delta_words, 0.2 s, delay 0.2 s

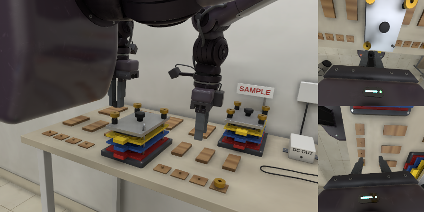R 124 239 613, 0 100 1, 35 0 94, 46. L -108 191 681, 0 100 0, 89 0 -45, 17. Base. Camera 354, 2 28 96, 100 -6 0

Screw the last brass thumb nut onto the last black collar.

R right 42 down 36 near 68 ccw 14 L right 63 down 10 near 32 tipaway 0 close 17 B500500500
